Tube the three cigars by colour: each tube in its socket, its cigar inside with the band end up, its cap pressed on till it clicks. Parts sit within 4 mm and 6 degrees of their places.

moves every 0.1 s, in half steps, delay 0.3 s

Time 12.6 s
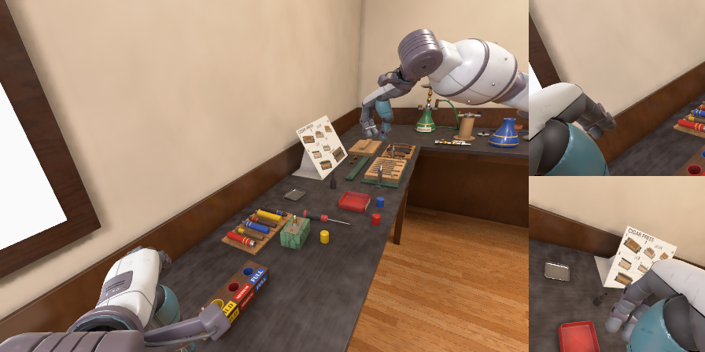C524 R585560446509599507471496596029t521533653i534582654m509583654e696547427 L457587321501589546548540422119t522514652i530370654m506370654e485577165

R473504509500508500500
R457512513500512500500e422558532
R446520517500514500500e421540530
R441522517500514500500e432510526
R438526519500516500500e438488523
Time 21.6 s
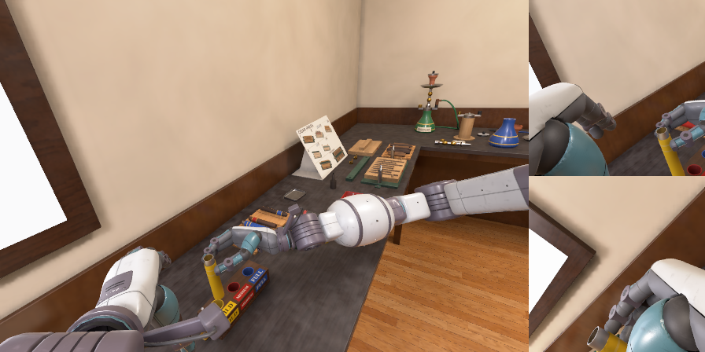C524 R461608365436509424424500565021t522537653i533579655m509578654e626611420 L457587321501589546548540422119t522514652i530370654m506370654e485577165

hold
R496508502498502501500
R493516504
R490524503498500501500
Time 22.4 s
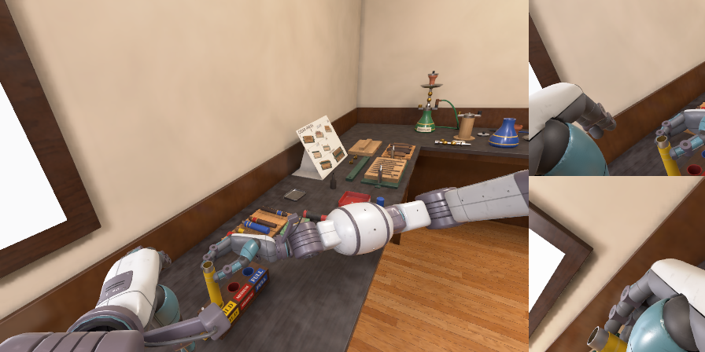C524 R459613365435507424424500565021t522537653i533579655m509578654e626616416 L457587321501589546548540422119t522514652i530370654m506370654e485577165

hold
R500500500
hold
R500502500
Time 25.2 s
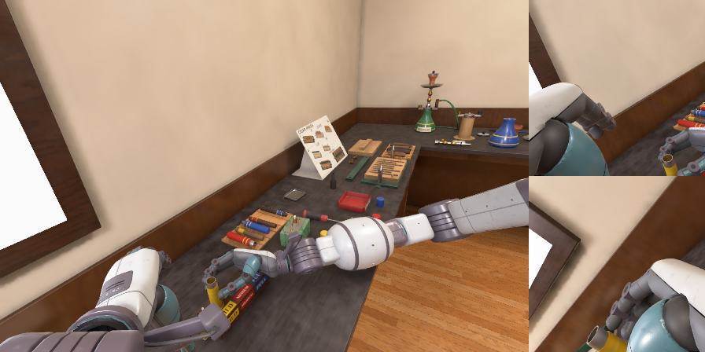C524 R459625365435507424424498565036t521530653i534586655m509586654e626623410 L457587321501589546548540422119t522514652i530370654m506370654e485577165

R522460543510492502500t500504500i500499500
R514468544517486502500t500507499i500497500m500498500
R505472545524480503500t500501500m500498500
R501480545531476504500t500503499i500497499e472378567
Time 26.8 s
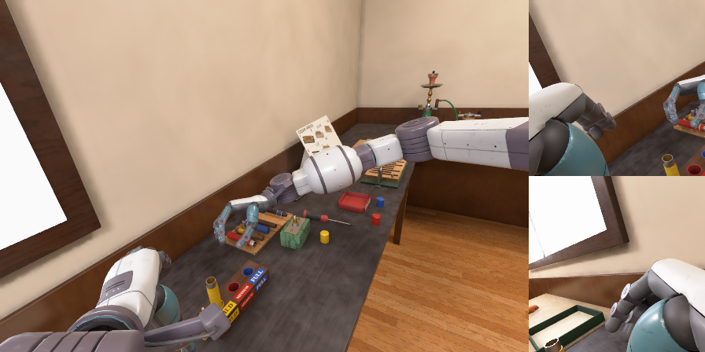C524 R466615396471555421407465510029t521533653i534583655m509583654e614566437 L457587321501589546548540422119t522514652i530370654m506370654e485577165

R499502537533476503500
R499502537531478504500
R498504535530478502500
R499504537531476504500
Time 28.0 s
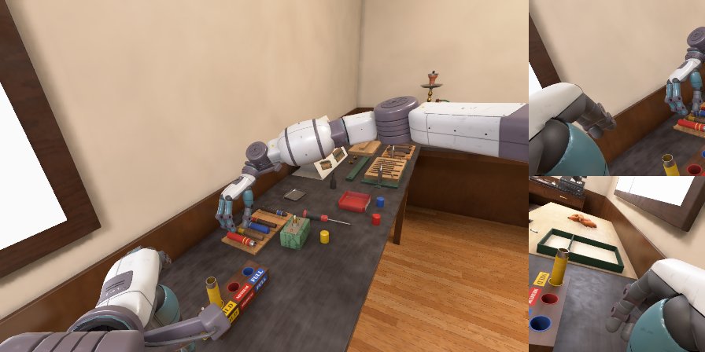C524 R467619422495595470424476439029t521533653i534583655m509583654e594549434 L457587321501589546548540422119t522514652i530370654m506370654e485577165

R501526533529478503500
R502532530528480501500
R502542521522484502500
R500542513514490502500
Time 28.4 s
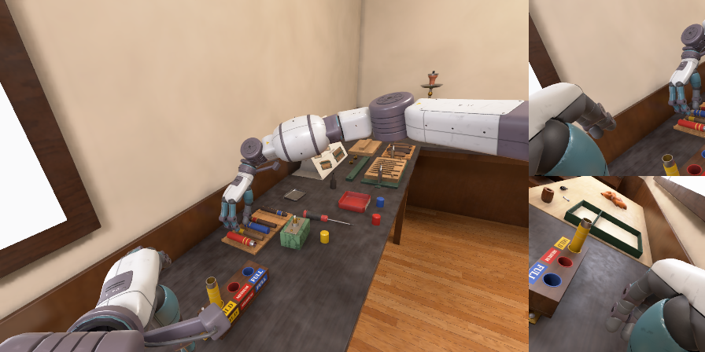C524 R467623430495600491436490424029t521533653i534583655m509583654e589546432 L457587321501589546548540422119t522514652i530370654m506370654e485577165

R501536506
R499522503
R500512500
hold
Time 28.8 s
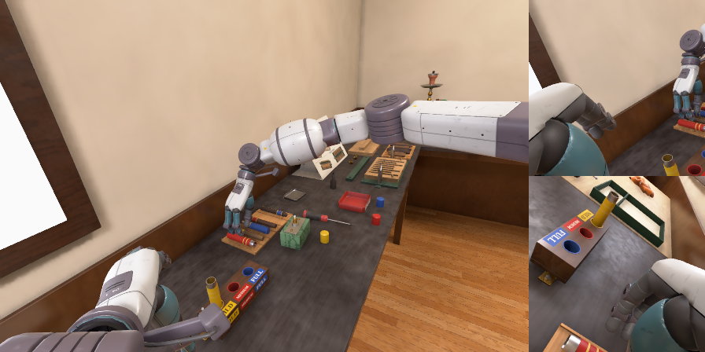C524 R467631435494600504444500417029t521533653i534583655m509583654e586547430 L457587321501589546548540422119t522514652i530370654m506370654e485577165

hold
R507506496
R513514491
R519524488498498501500
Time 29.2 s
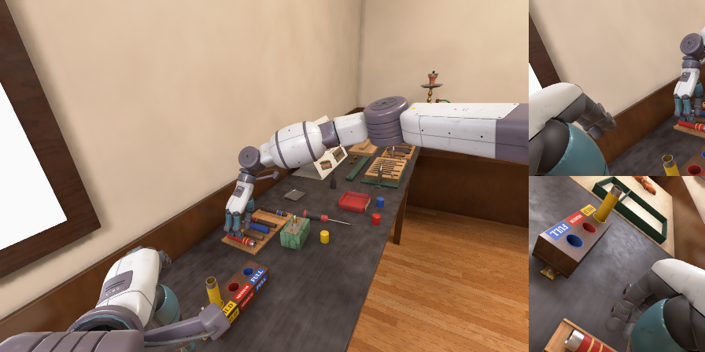C524 R467633435494600504444501417029t521533653i534583655m509583654e585549430 L457587321501589546548540422119t522514652i530370654m506370654e485577165

R518528491
R512530494
R504526495
R499522498
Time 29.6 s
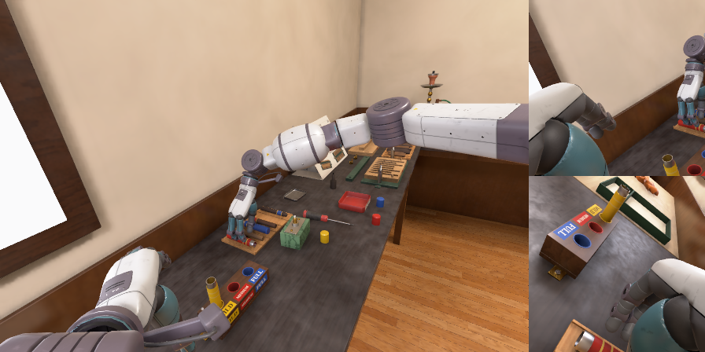C524 R470637433494600504445500417029t521533653i534583655m509583654e587549431 L457587321501589546548540422119t522514652i530370654m506370654e485577165

R498518501
hold
hold
hold
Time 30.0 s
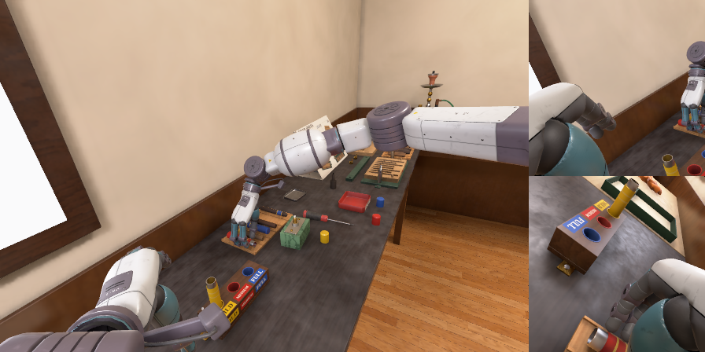C524 R471642432494600504445500417029t521533653i534583655m509583654e588552431 L457587321501589546548540422119t522514652i530370654m506370654e485577165

Rt500502500i500496500m500497500
Rt500504500i500494500m500496500
Rm500495500
Rt500500501i500494499m500495500
Rt500501500i500498500m500499500
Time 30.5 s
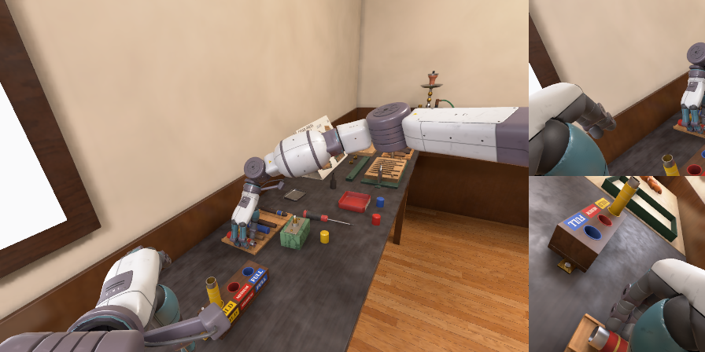C524 R471643433494600504445500417027t522534653i534581655m509581654e588553431 L457587321501589546548540422119t522514652i530370654m506370654e485577165

Rt501507498i499497499m500499499
Rt501513497i499497499m500498499
Rt501513497i499495498m499496498
Rt501512497i499493498m499494498
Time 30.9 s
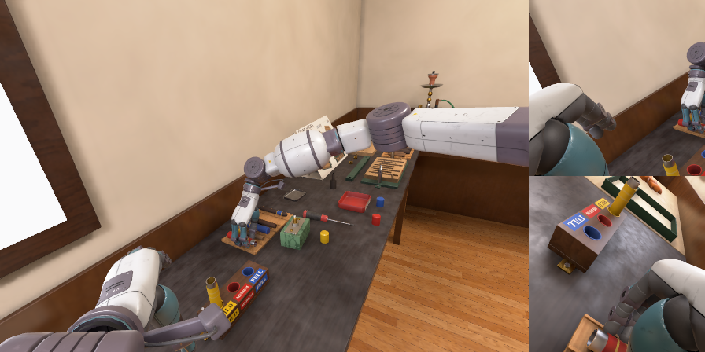C524 R471642433494600504445500417024t521533654i534577655m509578655e588553431 L457587321501589546548540422119t522514652i530370654m506370654e485577165

hold
hold
R500494500
R499486498
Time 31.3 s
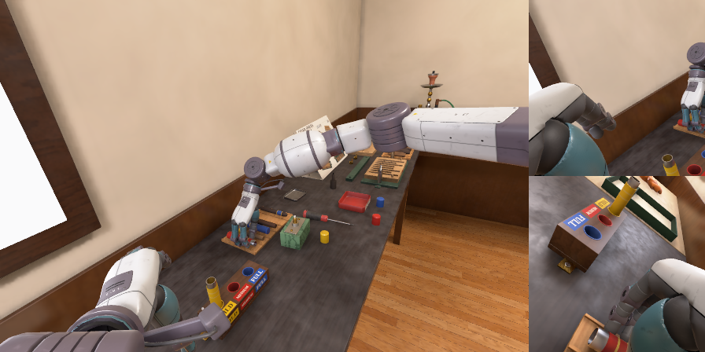C524 R471643433494600504445500417021t521536653i534578655m509579654e588553431 L457587321501589546548540422119t522514652i530370654m506370654e485577165

R500466496497502499500
R500452491490508498500
R499446485481514499500e513478507
R499452476473520496500e513488507
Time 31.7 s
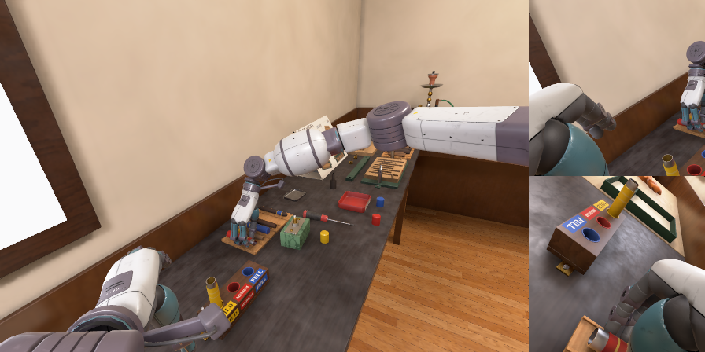C524 R471641432494600503445500417021t521536653i534577655m509578654e588552431 L457587321501589546548540422119t522514652i530370654m506370654e485577165

R497458472470522495500
R498468470469524496500
R498472470469524496500
R499476471468524494500
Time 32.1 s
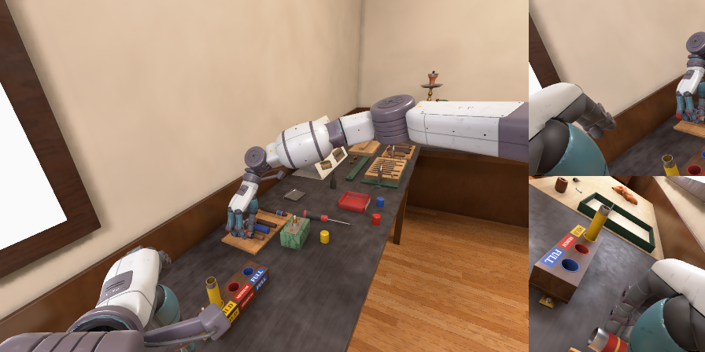C524 R471630428496599490436489424021t521536653i534577655m509578654e591548432 L457587321501589546548540422119t522514652i530370654m506370654e485577165

R499476471468524494500
R499478469467524497500
R499480469467526497500
R500482470469526496500
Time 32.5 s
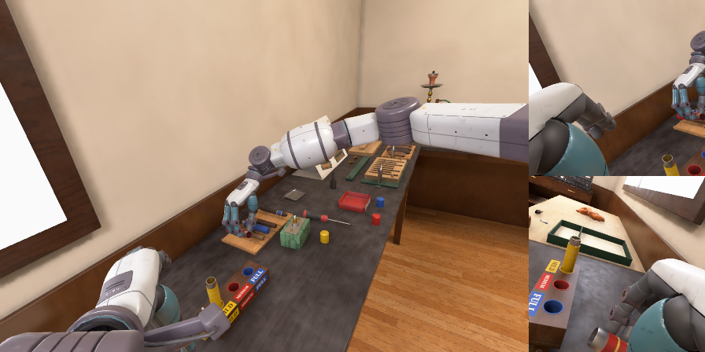C524 R470624421496595468423476441021t521536653i534577655m509578654e595550434 L457587321501589546548540422119t522514652i530370654m506370654e485577165

R500482470469524496500
R501484468469524496500
R499484469467524497500
R499484469467524497500
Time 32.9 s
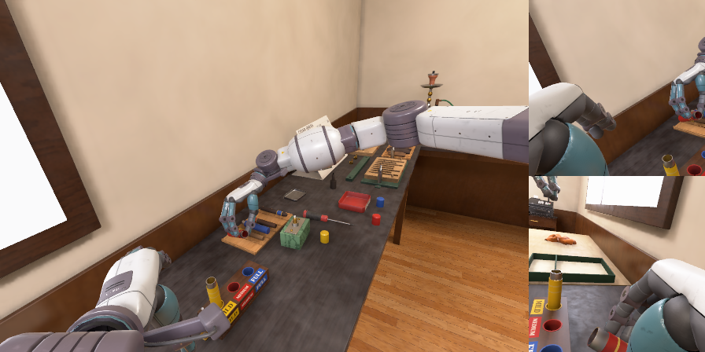C524 R470619414491586450414468460021t521536653i534577655m509578654e602553436 L457587321501589546548540422119t522514652i530370654m506370654e485577165

R501488468468524494500
R501486468469526496500
R502488465469526496500
R502488465467524497500
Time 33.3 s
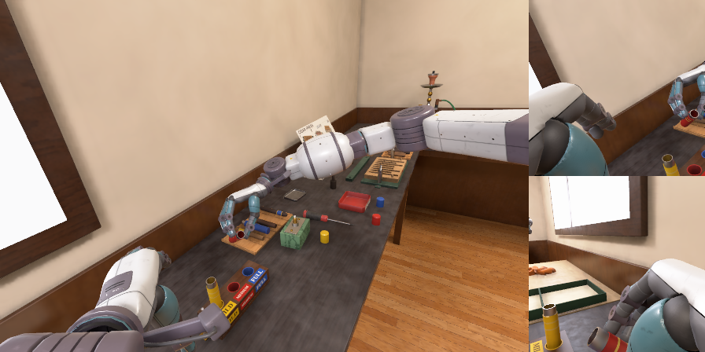C524 R469615406483571432408464486021t521536653i534577655m509578654e609558438 L457587321501589546548540422119t522514652i530370654m506370654e485577165

R500488466467524497500
R501490468469524496500
R502488465469524496500
R502492465469526496500
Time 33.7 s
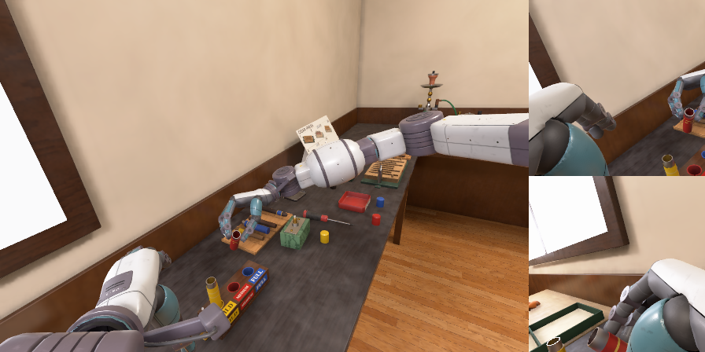C524 R469611398471555421406467511021t521536653i534577655m509578654e617562439 L457587321501589546548540422119t522514652i530370654m506370654e485577165

R501496463468526494500
R501496463466524495500
R500496462467524497500
R502500461469524496500
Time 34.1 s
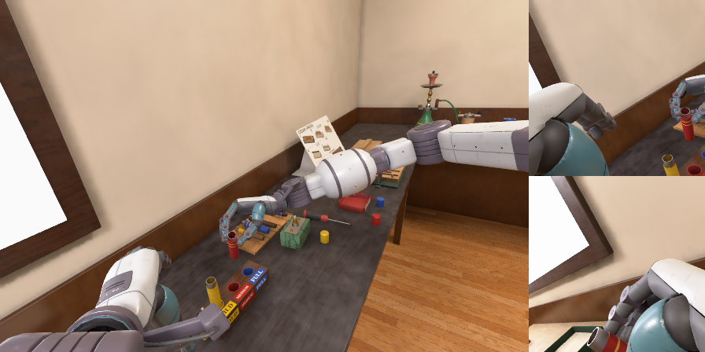C524 R469609391458537417409475535021t521536653i534577655m509578654e624570438 L457587321501589546548540422119t522514652i530370654m506370654e485577165

R502504461469524496500
R502510465471524497500
R501520472477518499500
R499524480484512499500
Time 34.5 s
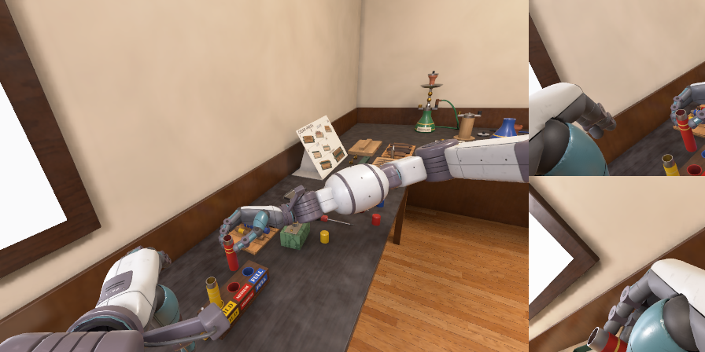C524 R468607383445520419417489554021t521536653i534577655m509578654e631584434 L457587321501589546548540422119t522514652i530370654m506370654e485577165

R500522491491508500500
R500516496
R500508500
hold
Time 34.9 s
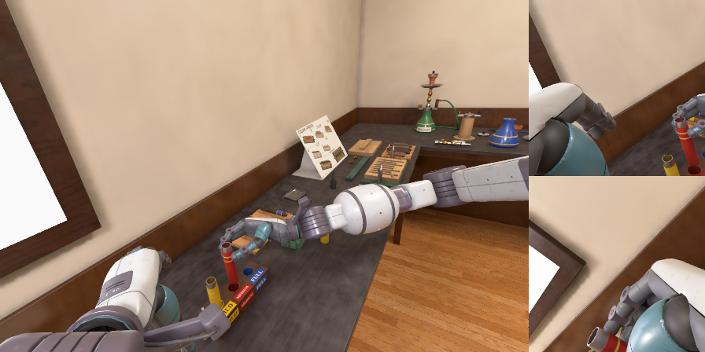C524 R468611378436509424423499564021t521536653i534577655m509578654e635603426 L457587321501589546548540422119t522514652i530370654m506370654e485577165

hold
hold
R497510499498500501500
R496518500496500502500
R496522502496500502500
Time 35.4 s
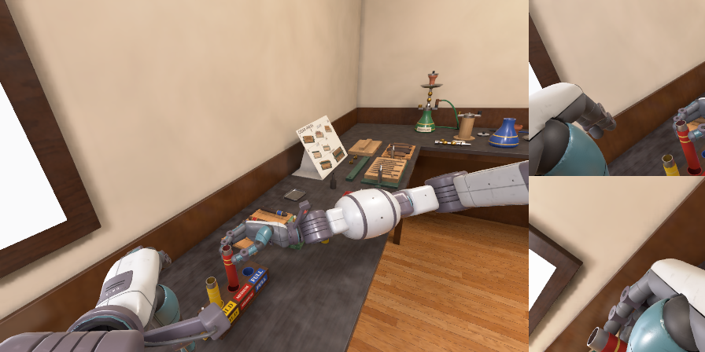C524 R468612378435508424424500565021t521536653i534577655m509578654e636607423 L457587321501589546548540422119t522514652i530370654m506370654e485577165

R498518501
hold
hold
hold
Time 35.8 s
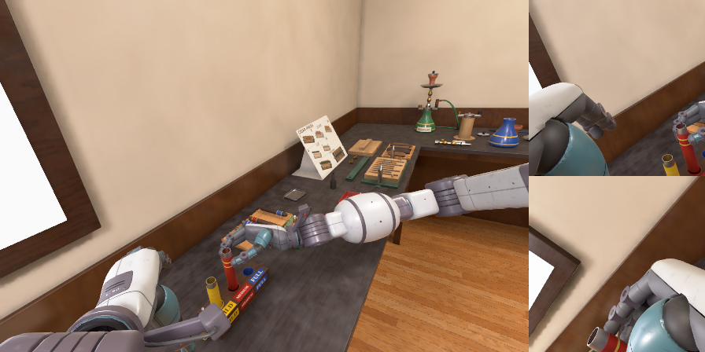C524 R468614378435506424424500565021t521536653i534577655m509578654e635609421 L457587321501589546548540422119t522514652i530370654m506370654e485577165

hold
R500510500
R501520502497500499500
R501534502
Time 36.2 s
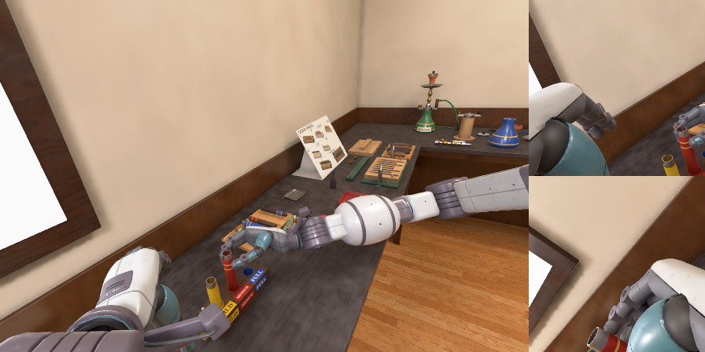C524 R468616378435506424424500565021t521536653i534577655m509578654e635611421 L457587321501589546548540422119t522514652i530370654m506370654e485577165

R501538502
R500534500
R500520500t500509498i499495499m500496499
Rt500503500i500498500m500499500
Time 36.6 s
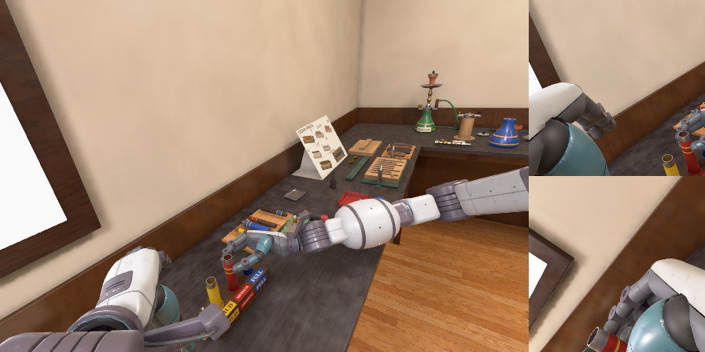C524 R468621378435505424424501565021t521536653i534577655m509578654e636612419 L457587321501589546548540422119t522514652i530370654m506370654e485577165

R500504500t500499500i500501500m500501500
hold
Ri500501500m500501500
Rt500499500i500501500m500501500
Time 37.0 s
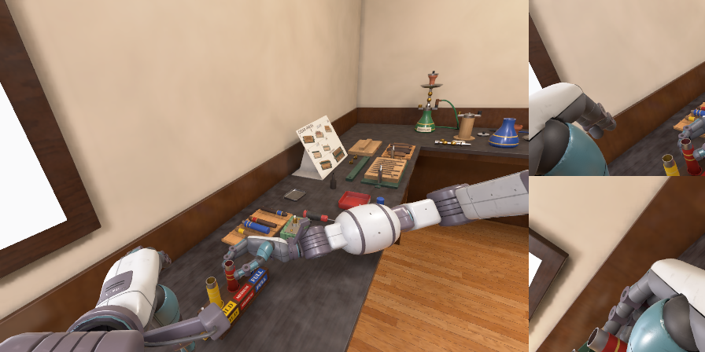C524 R468625378435505424424501565023t521535653i534578655m509579655e636615417 L457587321501589546548540422119t522514652i530370654m506370654e485577165

Rt500497500i500503500m500503500
Rt500494500i500507500m500506500
hold
Rt500498500
hold
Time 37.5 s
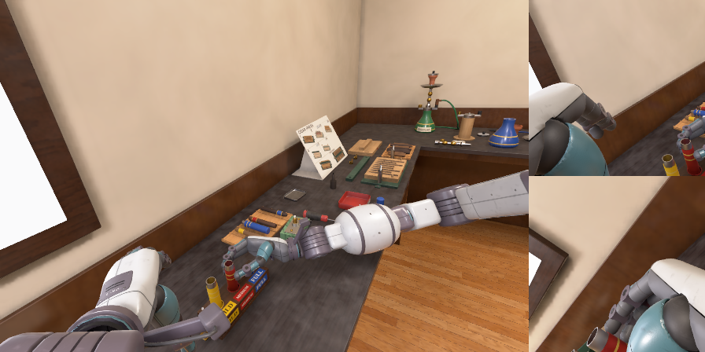C524 R468625378435505424424501565028t521533653i534581655m509581655e636615417 L457587321501589546548540422119t522514652i530370654m506370654e485577165

Rm500501500
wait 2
R505494506
R512488514
R521476527502500499500
R527468535501502497500t500502500i500497500m500498500
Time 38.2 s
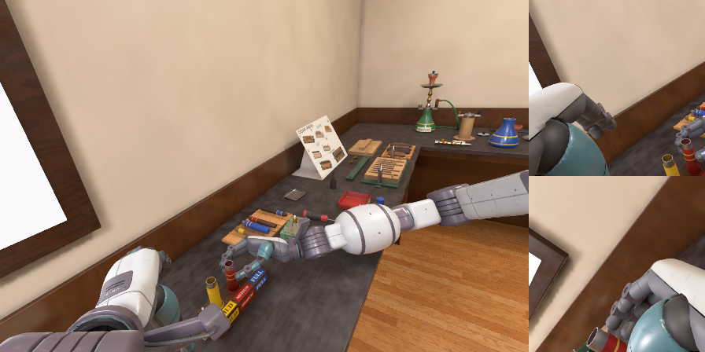C524 R468625378435505424424501565036t521529653i534586655m509586655e636615417 L457587321501589546548540422119t522514652i530370654m506370654e485577165

R526462545502506490500m500499500
R519466544503512480500t501506499i500496499m500497499
R508470545504516473500t500503500i500499500m500498500
R503480546504520469500t500504499i500498499m500498499e496404549
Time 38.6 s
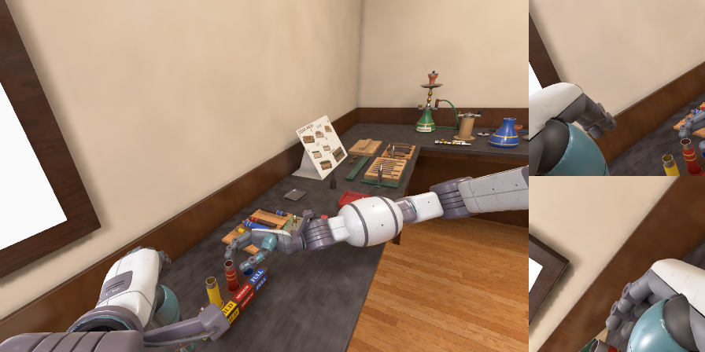C524 R472621384435506425425502566036t521530653i534586655m509586655e640610421 L457587321501589546548540422119t522514652i530370654m506370654e485577165

R502484546506520468500t500499500i500501500m500500501e490402546
R502490546507522465500t500499500m500499500
R502494546507522465500i500501500
R501494545507520465500
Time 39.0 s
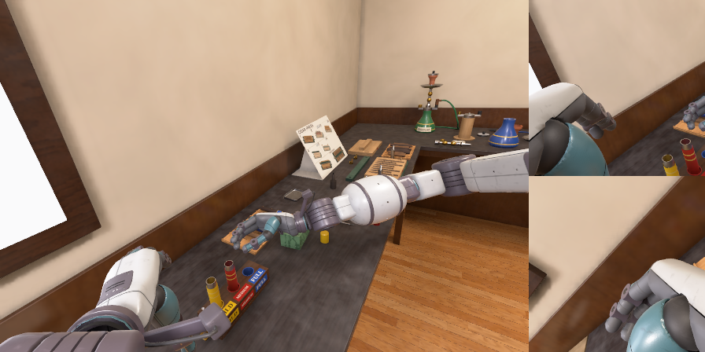C524 R474615393429519433434513574029t522534653i534582655m509583654e642593431 L457587321501589546548540422119t522514652i530370654m506370654e485577165

R499494546507520465500
R499496546507520465500
R499498546507520465500
R497498547507522465500
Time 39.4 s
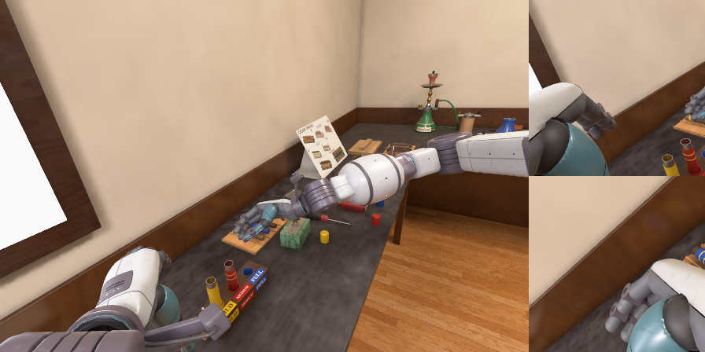C524 R474615403426537444449523583029t521533653i534583654m509583654e639578437 L457587321501589546548540422119t522514652i530370654m506370654e485577165

R496498545507522465500e451464505
R496502545507522465500e445462504
R495500546507520467500
R495504546507520465500
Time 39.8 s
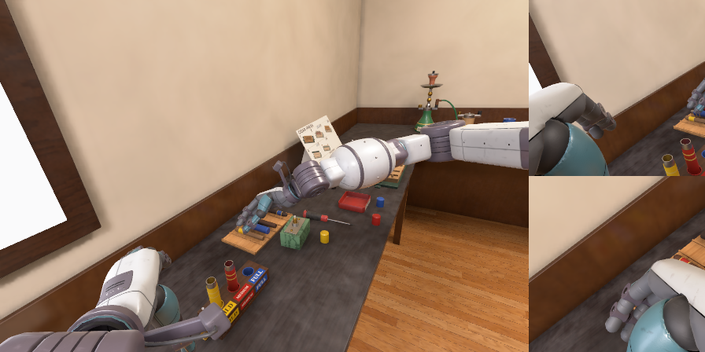C524 R474615415431559458471530591029t521533653i534583654m509583654e632569439 L457587321501589546548540422119t522514652i530370654m506370654e485577165

R492504545505522466500
R492504545507522465500
R493506547507522465500
R493506547507522465500
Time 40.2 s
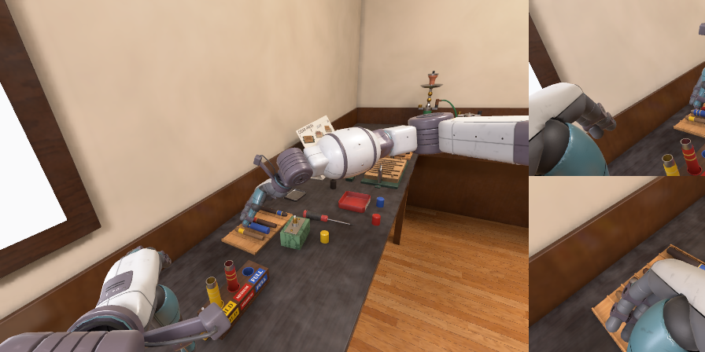C524 R475616423440574470490531595029t521533653i534583654m509583654e621562439 L457587321501589546548540422119t522514652i530370654m506370654e485577165

R493508547507522467500e423476482
R491512548507522467500
R491512548507522467500
R491516548505522466500
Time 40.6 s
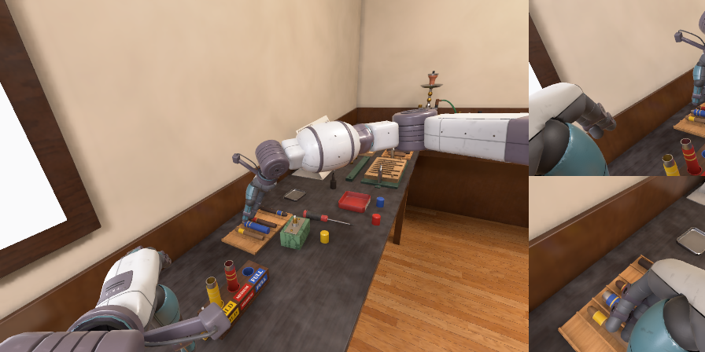C524 R474617435458589482516527595029t521533653i534583654m509583654e607558437 L457587321501589546548540422119t522514652i530370654m506370654e485577165

R491518548507522465500
R491522548507520467500
R490530546507520469500
R493536542506518472500
